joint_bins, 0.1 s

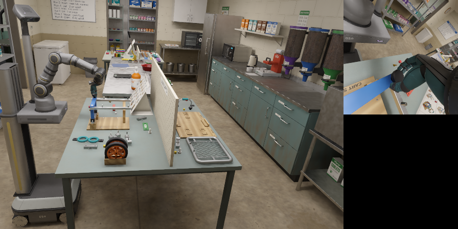R joints 11 21 -3 90 28 94 -135, 416 -9 207, 0 -1 -100, -46 89 -1, 38, tips 13 14 104, 18 64 105, 3 65 105. Torso joints 582. Base. Camera 633 -1858 831, 19 90 -38, 98 -18 8

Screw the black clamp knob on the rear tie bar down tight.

128 128 129 128 127 129 126 122 128 128 128 128 128 128 128 128 128 128 128 128 128
